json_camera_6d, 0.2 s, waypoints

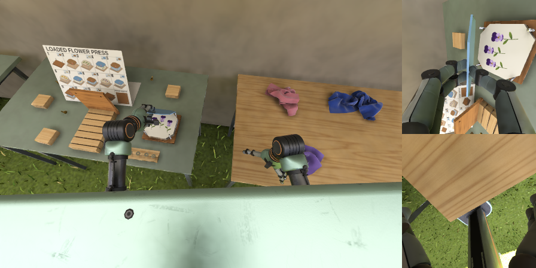R 276 143 720, 1 45 89, 77 57 -29, 126, tips 0 -98 130, 12 96 133, -12 96 132. L -223 -92 717, 12 -35 93, -11 92 37, 0, tips 0 7 145, 12 -8 146, -12 -7 147. Base. Camera 803, 0 -45 -89
{"right": {"position": [0.276, 0.143, 0.720], "rotation": [0.643, -0.686, 0.339, 0.765, 0.573, -0.293], "gripper": 0.126, "thumb": [0.000, -0.098, 0.130], "index": [0.012, 0.096, 0.133], "middle": [-0.012, 0.096, 0.132]}, "left": {"position": [-0.223, -0.092, 0.717], "rotation": [0.986, 0.147, -0.074, -0.110, 0.924, 0.366], "gripper": 0.000, "thumb": [0.000, 0.007, 0.145], "index": [0.012, -0.008, 0.146], "middle": [-0.012, -0.007, 0.147]}, "base": [0.000, 0.000, 0.000]}

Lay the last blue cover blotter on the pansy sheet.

{"right": {"position": [0.276, 0.143, 0.720], "rotation": [0.643, -0.686, 0.340, 0.766, 0.573, -0.293], "gripper": 0.126, "thumb": [0.000, -0.097, 0.130], "index": [0.012, 0.097, 0.132], "middle": [-0.012, 0.097, 0.132]}, "left": {"position": [-0.225, -0.084, 0.737], "rotation": [0.986, 0.147, -0.074, -0.110, 0.924, 0.366], "gripper": 0.000, "thumb": [0.000, -0.008, 0.138], "index": [0.012, 0.003, 0.142], "middle": [-0.012, 0.004, 0.142]}, "base": [0.000, 0.000, 0.000]}
